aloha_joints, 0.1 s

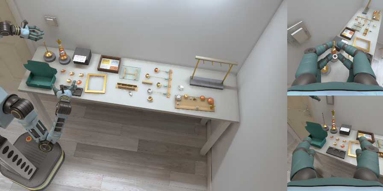R joints -16 23 69 144 -76 93 -116, 332 -330 273, 76 56 -34, 59 -81 0, 112, tips 19 -66 131, 19 66 131, -19 66 131, -19 -66 131. L joints 78 32 -55 100 65 -62 109, 600 9 333, 63 -60 -50, -69 -73 0, 8, tips 19 12 131, 19 -12 131, -19 -12 131, -19 12 131. Torso joints 692. Base. Camera -330 -1054 1608, 51 16 -85, 39 -92 6
[1.356, 0.563, -0.953, 1.743, 1.129, -1.086, 1.901, 0.07, 0.019, 0.012, 0.131, 0.019, -0.012, 0.131, -0.019, -0.012, 0.131, -0.019, 0.012, 0.131, -0.274, 0.400, 1.197, 2.507, -1.327, 1.615, -2.020, 1.00, 0.019, -0.066, 0.131, 0.019, 0.066, 0.131, -0.019, 0.066, 0.131, -0.019, -0.066, 0.131, 0.692, 0.000, 0.000, 0.000]

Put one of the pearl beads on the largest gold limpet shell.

[1.348, 0.568, -0.953, 1.742, 1.130, -1.078, 1.893, 0.07, 0.019, 0.012, 0.131, 0.019, -0.012, 0.131, -0.019, -0.001, 0.127, -0.019, 0.000, 0.126, -0.274, 0.400, 1.198, 2.508, -1.327, 1.615, -2.019, 1.00, 0.019, -0.066, 0.131, 0.019, 0.066, 0.131, -0.019, 0.066, 0.131, -0.019, -0.066, 0.131, 0.692, 0.000, 0.000, 0.000]
